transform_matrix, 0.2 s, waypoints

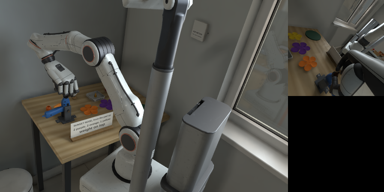R 580 -85 156, 1 -2 -100, -98 -19 0, 11, tips 24 44 155, 25 89 157, 9 62 105, -14 57 94, -30 55 85. Base. Camera -293 641 859, 42 -75 -50, -81 -56 16
matrix: 0.190 -0.982 0.006 0.580 -0.982 -0.190 -0.021 -0.085 0.022 -0.002 -1.000 0.156; gripper: 0.011; thumb: 0.024 0.044 0.155; index: 0.025 0.089 0.157; middle: 0.009 0.062 0.105; ring: -0.014 0.057 0.094; little: -0.030 0.055 0.085
base: 0.000 0.000 0.000

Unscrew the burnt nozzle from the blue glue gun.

matrix: -0.267 -0.964 0.005 0.581 -0.964 0.267 -0.006 -0.084 0.004 -0.006 -1.000 0.155; gripper: 0.010; thumb: 0.024 0.044 0.154; index: 0.026 0.089 0.157; middle: 0.009 0.062 0.104; ring: -0.014 0.058 0.094; little: -0.030 0.056 0.084
